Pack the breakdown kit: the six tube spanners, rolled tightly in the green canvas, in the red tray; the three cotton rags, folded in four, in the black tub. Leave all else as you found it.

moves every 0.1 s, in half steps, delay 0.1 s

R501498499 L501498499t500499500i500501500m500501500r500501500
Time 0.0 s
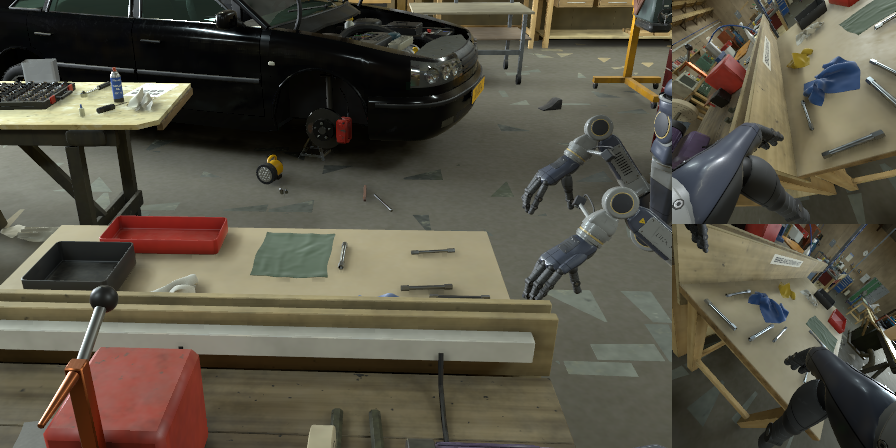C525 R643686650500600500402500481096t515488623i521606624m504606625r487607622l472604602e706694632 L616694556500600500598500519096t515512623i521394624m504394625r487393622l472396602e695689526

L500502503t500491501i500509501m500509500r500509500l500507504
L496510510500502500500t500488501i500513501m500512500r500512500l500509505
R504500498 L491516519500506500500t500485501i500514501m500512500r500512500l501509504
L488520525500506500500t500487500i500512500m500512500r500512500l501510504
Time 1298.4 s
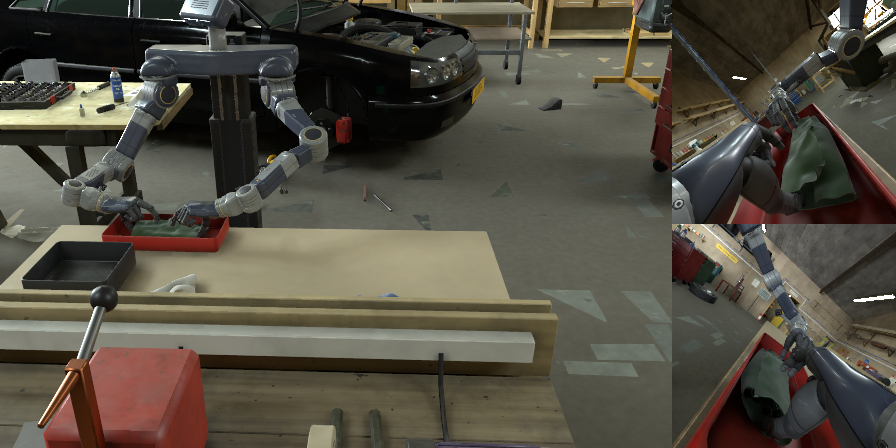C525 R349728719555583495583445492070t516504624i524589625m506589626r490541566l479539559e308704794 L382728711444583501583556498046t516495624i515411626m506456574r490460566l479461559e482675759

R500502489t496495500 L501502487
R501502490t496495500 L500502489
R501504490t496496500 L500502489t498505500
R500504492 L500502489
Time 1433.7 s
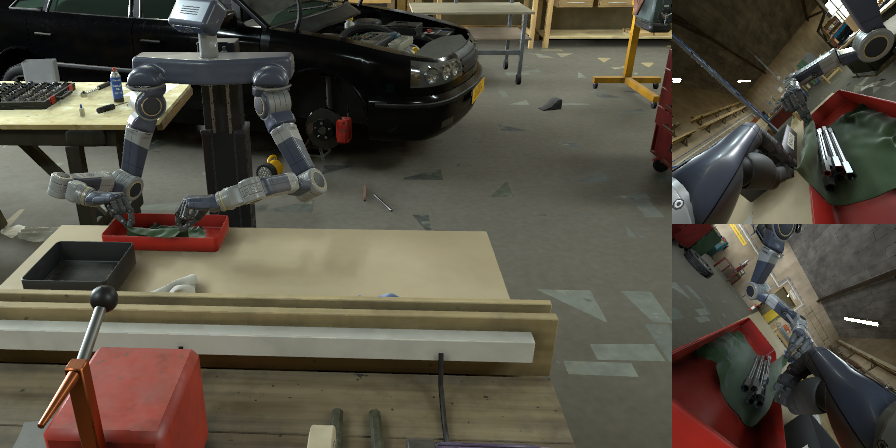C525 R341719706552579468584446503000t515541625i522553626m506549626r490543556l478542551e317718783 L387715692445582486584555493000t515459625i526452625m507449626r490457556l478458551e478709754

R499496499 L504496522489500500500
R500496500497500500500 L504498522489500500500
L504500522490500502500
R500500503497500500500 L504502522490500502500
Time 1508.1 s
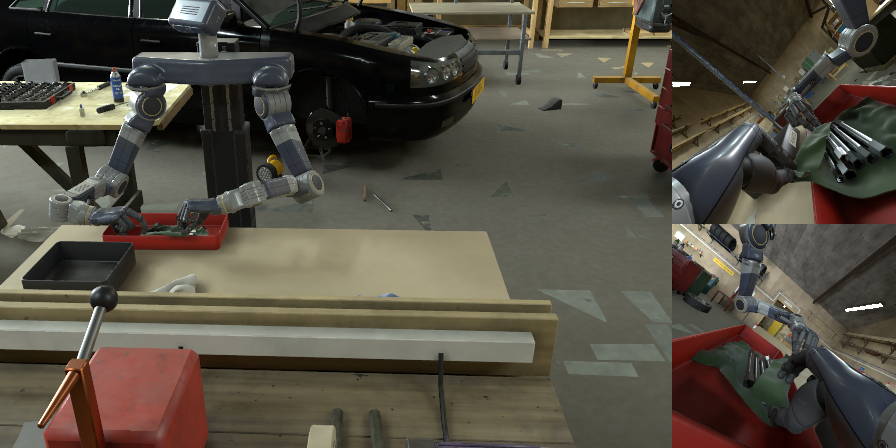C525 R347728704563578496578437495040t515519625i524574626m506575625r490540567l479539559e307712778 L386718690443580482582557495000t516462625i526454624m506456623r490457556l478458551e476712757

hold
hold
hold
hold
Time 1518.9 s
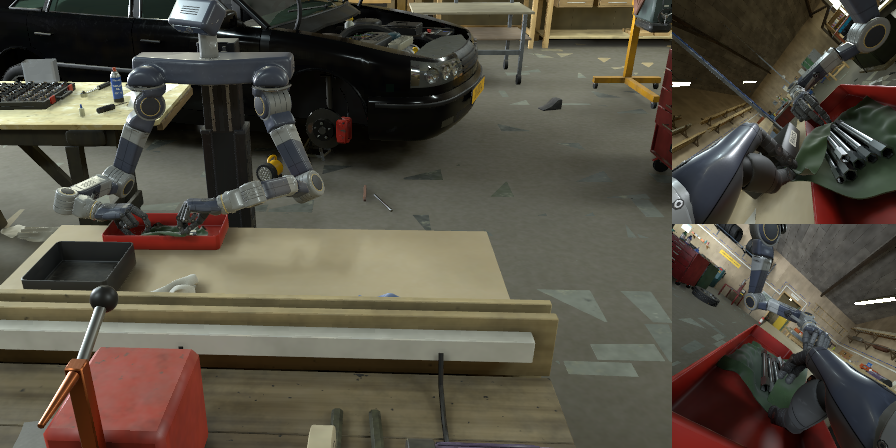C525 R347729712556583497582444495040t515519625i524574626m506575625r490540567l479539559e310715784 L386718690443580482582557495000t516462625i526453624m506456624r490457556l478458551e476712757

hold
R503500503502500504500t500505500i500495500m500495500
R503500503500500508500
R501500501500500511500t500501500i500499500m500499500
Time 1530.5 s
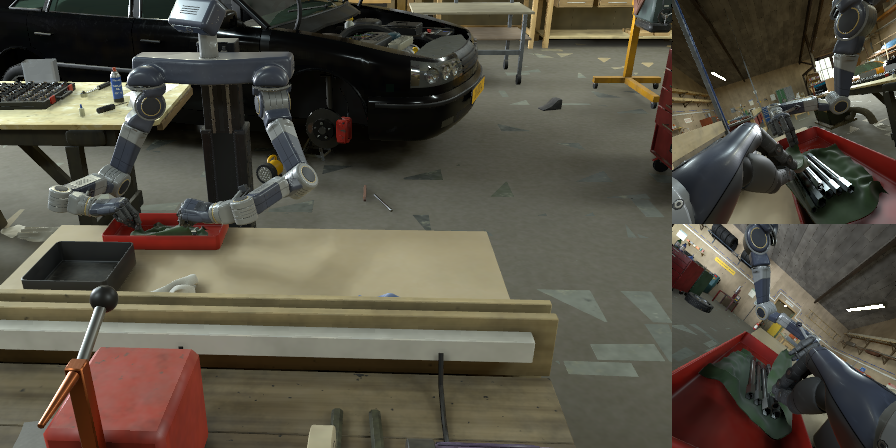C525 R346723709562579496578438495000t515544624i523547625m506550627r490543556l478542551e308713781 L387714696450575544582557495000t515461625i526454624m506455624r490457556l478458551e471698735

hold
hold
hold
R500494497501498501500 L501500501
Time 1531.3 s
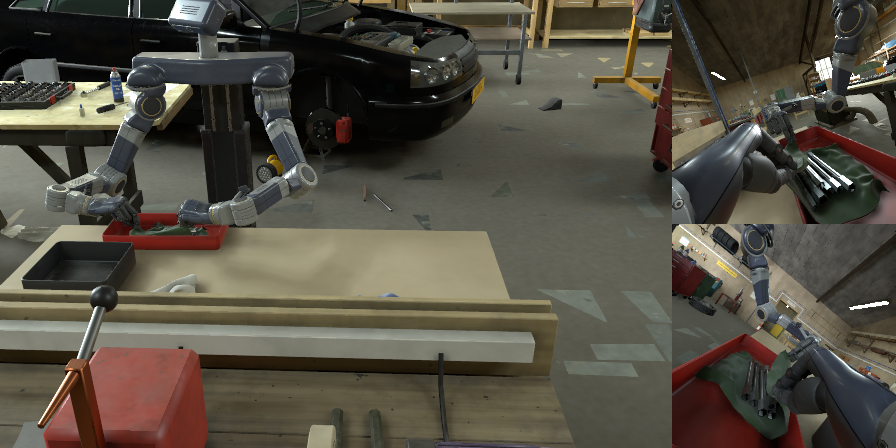C525 R345720707561579501579439495000t515544624i523547625m506550627r490543556l478542551e304710777 L387715695450574545582557496000t515461625i526454624m506455624r490457556l478458551e470697735

R498484485509494502500 L501500496
R498484485507494504500 L503500494
R498484485506494503500 L503500494500502500500
R499486483507494501500 L503502494
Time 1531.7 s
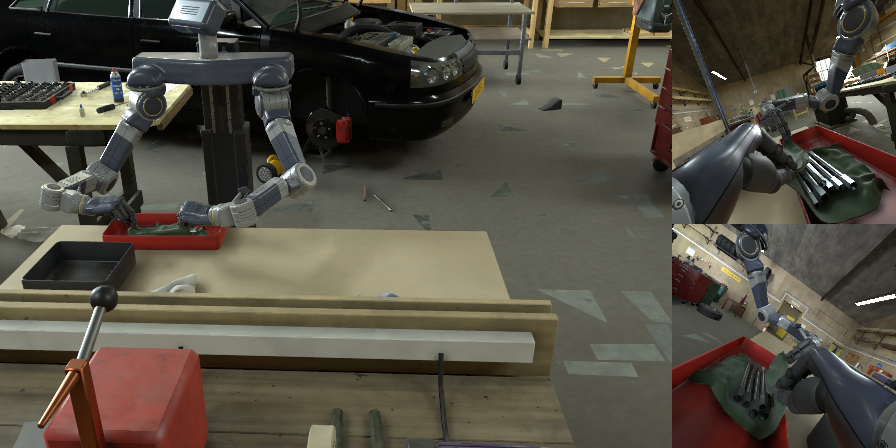C525 R344717703559580509581441495000t515544624i523547625m506550627r490543556l478542551e300706770 L388715694451574545582557495000t515461625i526454624m506455624r490457556l478458551e469696733

R498490482510494501500 L501504493
R496492480510494501500 L501502493
R498494479510494501500 L501502493501500501500
R499496480509492502500 L501504493
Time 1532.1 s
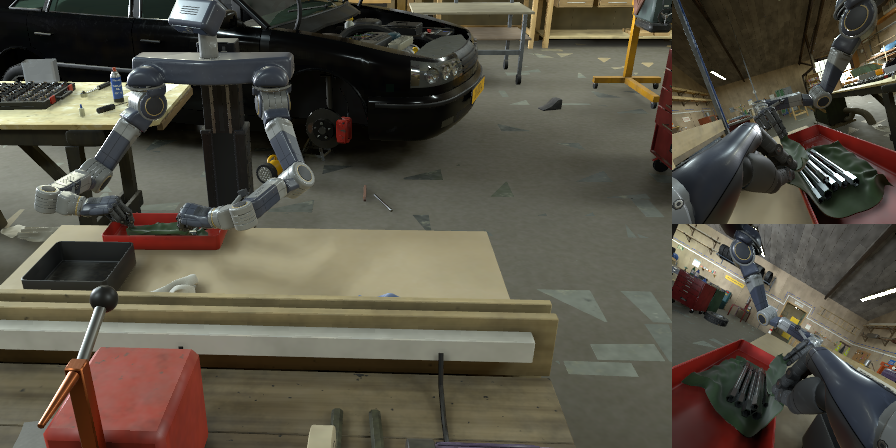C525 R343716698558579518581442495000t515544624i523547625m506550627r490543556l478542551e299700762 L388716692450574546582558495000t515461625i526454624m506455624r490457556l478458551e468695732

R499498480509492502500 L501506493501502499500
R499500477508494500500 L502506491501502499500
R498504479508494500500 L502506491503502500500
R499508480507494501500 L501506493
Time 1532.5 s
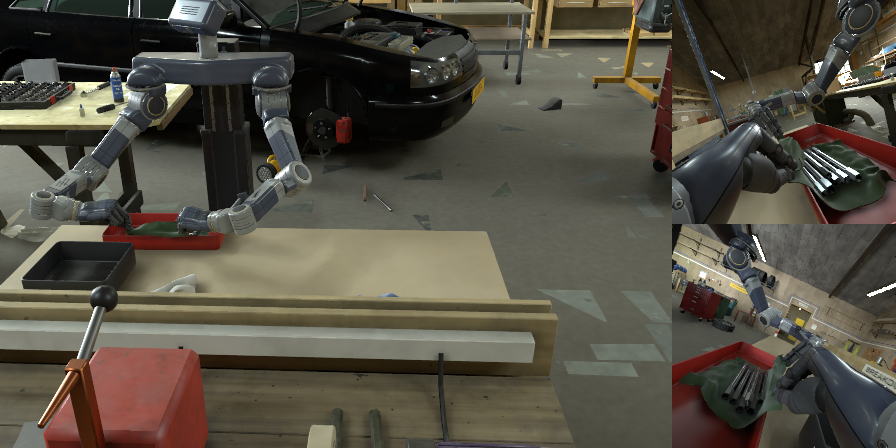C525 R343716694557578527582442495000t515544624i523547625m506550627r490543556l478542551e300695753 L388718690451573548582557495000t515461625i526454624m506455624r490457556l478458551e466694730

R501508482507496501500 L501506493
R501508484506496500500 L502506491503502500500
R501508487506496500500 L501506493
R501506490504496501500 L501506496
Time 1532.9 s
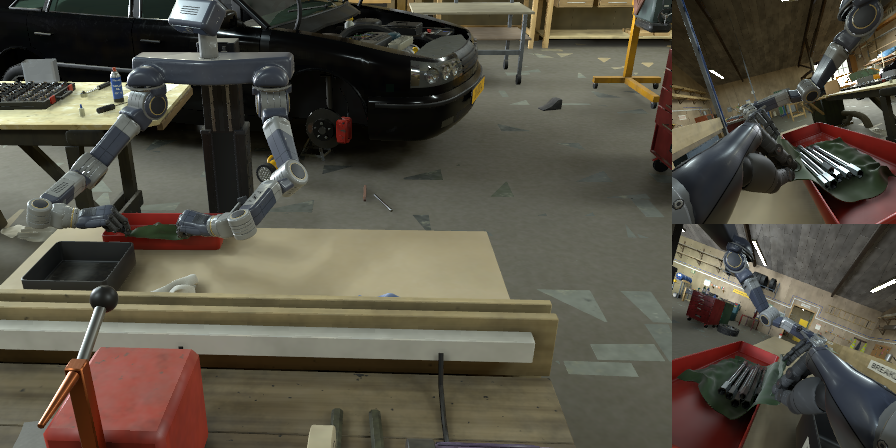C525 R342718690556576533582442495000t515544624i523547625m506550627r490543556l478542551e303690746 L388719688452572550582558496000t515461625i526454624m506455624r490457556l478458551e463692727

R501504493503498500500 L501504499
hold
L501498501
hold
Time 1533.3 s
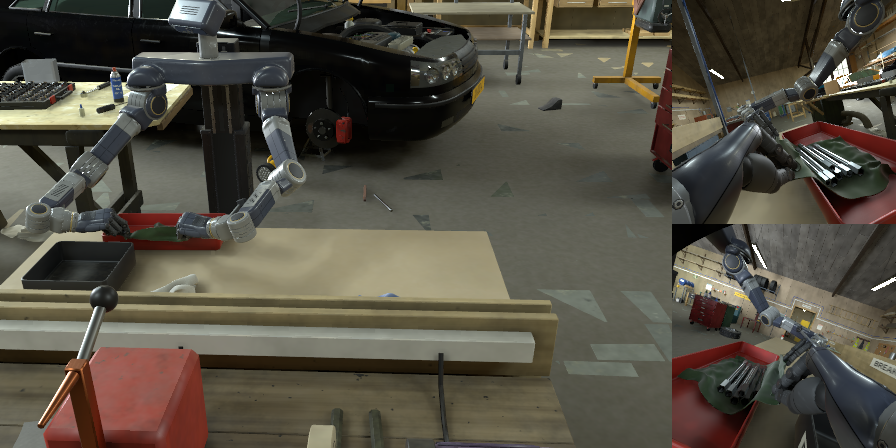C525 R342719689556576534581442495000t515544624i523547625m506550627r490543556l478542551e304689743 L388720687452572550582558496000t515461625i526454624m506455624r490457556l478458551e462692727

hold
hold
hold
hold
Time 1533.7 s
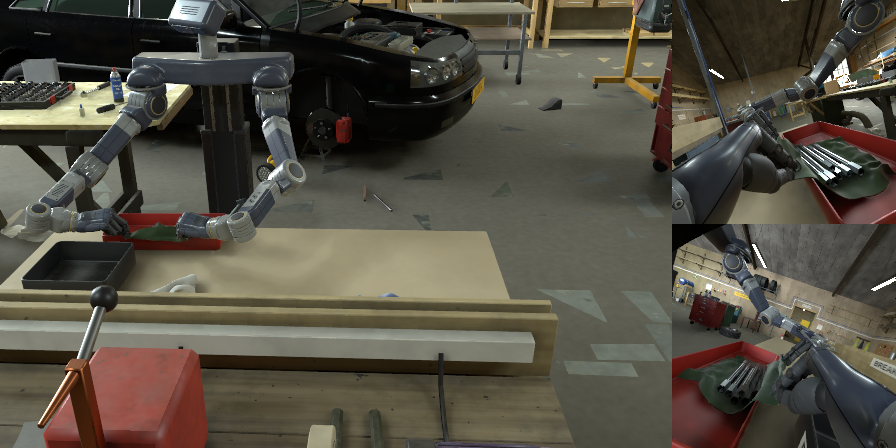C525 R342719689556576534581442495000t515544624i523547625m506550627r490543556l478542551e304689744 L388720687452572550582558496000t515461625i526454624m506455624r490457556l478458551e462692727

hold
hold
hold
hold
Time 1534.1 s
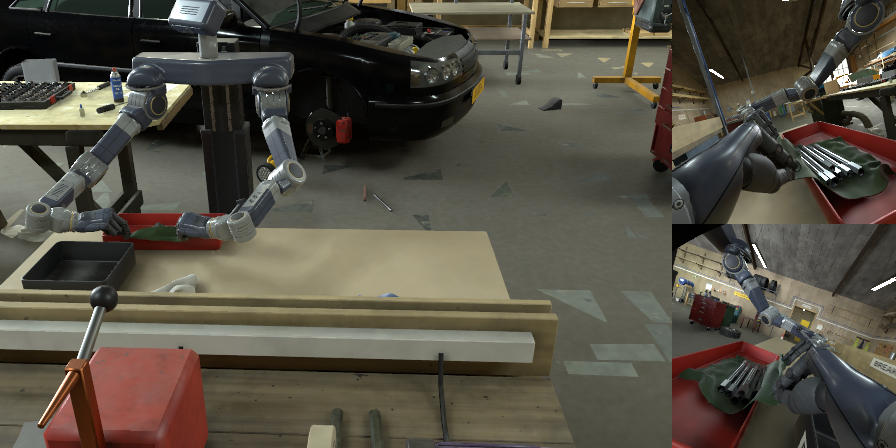C525 R342719689556576534581442495000t515544624i523547625m506550627r490543556l478542551e304689744 L388720687452572550582557496000t515461625i526454624m506455624r490457556l478458551e462692727

hold
hold
hold
hold
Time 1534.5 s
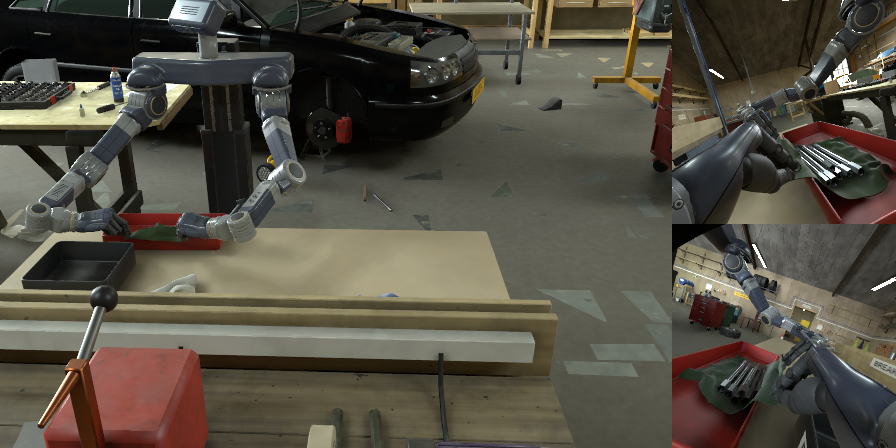C525 R342719689556576534581442495000t515544624i523547625m506550627r490543556l478542551e304689744 L388720687452572550582557496000t515461625i526454624m506455624r490457556l478458551e462692727

hold
hold
hold
hold
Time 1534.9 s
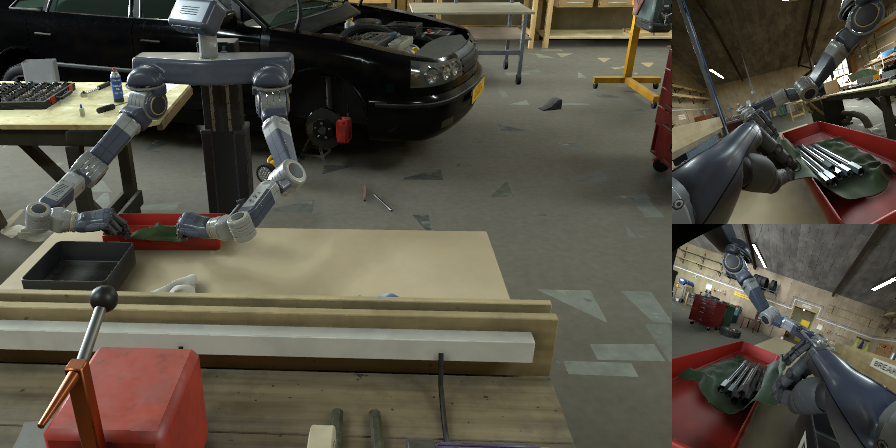C525 R342719689556576534581442495000t515544624i523547625m506550627r490543556l478542551e304689744 L388720687452572550582557496000t515461625i526454624m506455624r490457556l478458551e462692727

hold
hold
hold
hold
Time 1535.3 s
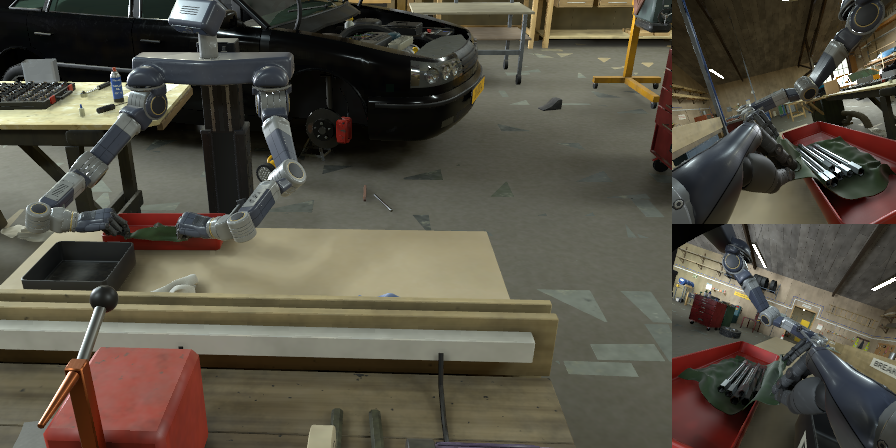C525 R342719689556576534581442495000t515544624i523547625m506550627r490543556l478542551e304689744 L388720687452572550582557496000t515461625i526454624m506455624r490457556l478458551e462692727

hold
hold
hold
hold
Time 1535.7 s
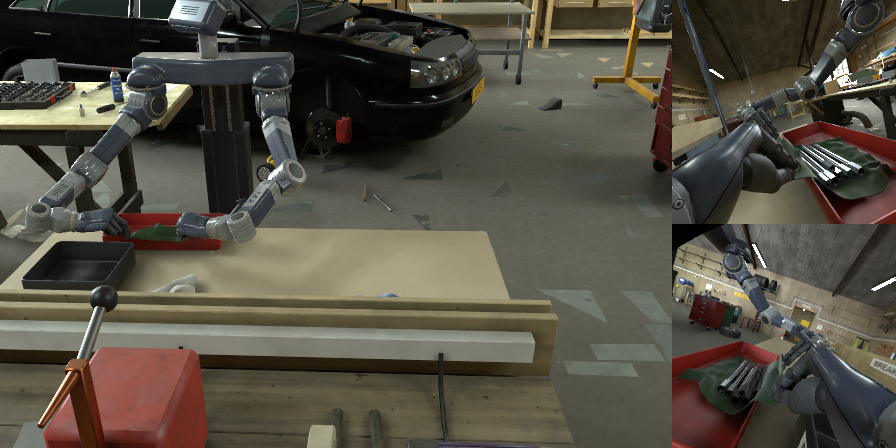C525 R342719689556576534581442495000t515544624i523547625m506550627r490543556l478542551e304689744 L388720687452572550582557496000t515461625i526454624m506455624r490457556l478458551e462692727

hold
hold
hold
hold
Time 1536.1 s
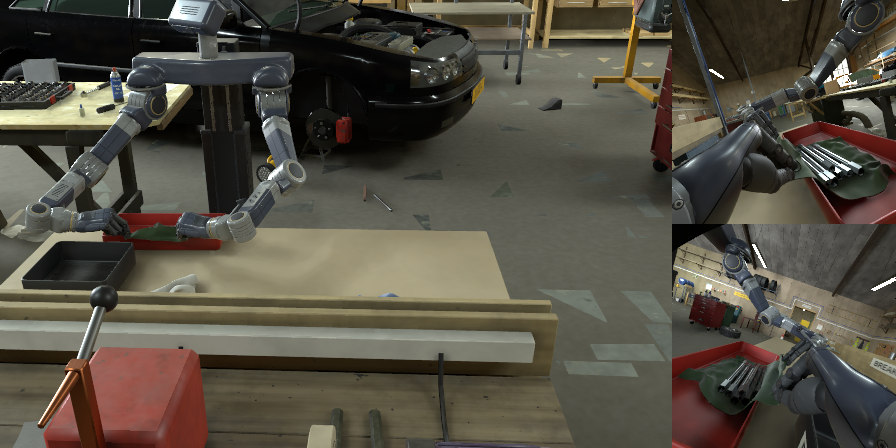C525 R342719689556576534581442495000t515544624i523547625m506550627r490543556l478542551e304689744 L388720687452572550582557496000t515461625i526454624m506455624r490457556l478458551e462692727

hold
hold
hold
hold
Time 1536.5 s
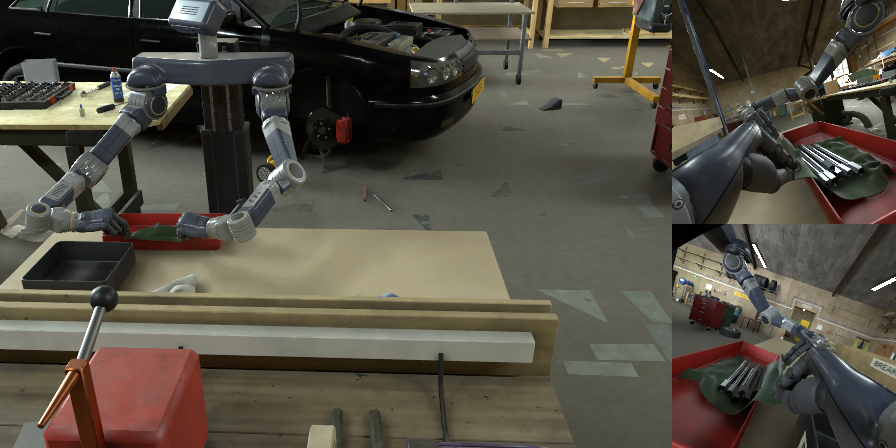C525 R342719689556576534581442495000t515544624i523547625m506550627r490543556l478542551e304689744 L388720687452572550582557496000t515461625i526454624m506455624r490457556l478458551e462692727

hold
hold
hold
hold
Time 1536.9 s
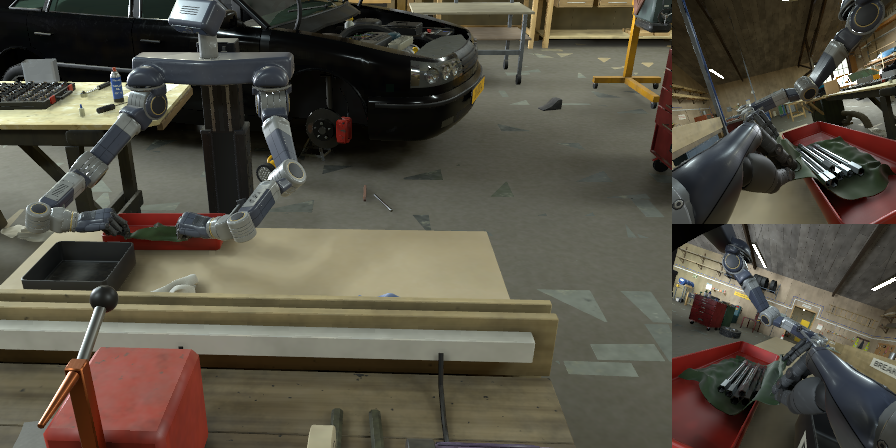C525 R342719689556576534581442495000t515544624i523547625m506550627r490543556l478542551e304689744 L388720687452572550582557496000t515461625i526453624m506455624r490457556l478458551e462692727

hold
hold
hold
hold
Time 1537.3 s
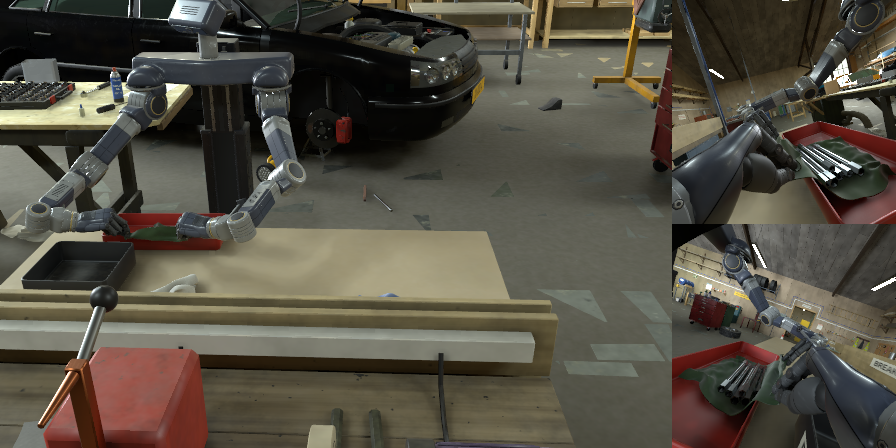C525 R342719689556576534581442495000t515544624i523547625m506550627r490543556l478542551e304689744 L388720687452572550582557496000t515461625i526454624m506455624r490457556l478458551e462692727

hold
hold
hold
hold
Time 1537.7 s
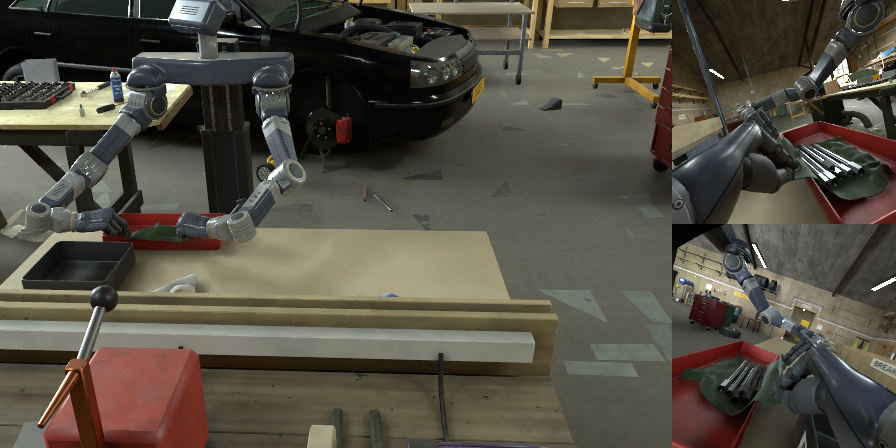C525 R342719689556576534581442495000t515544624i523547625m506550627r490543556l478542551e304689744 L388720687452572550582557496000t515461625i526453624m506455624r490457556l478458551e462692727

hold
hold
hold
hold
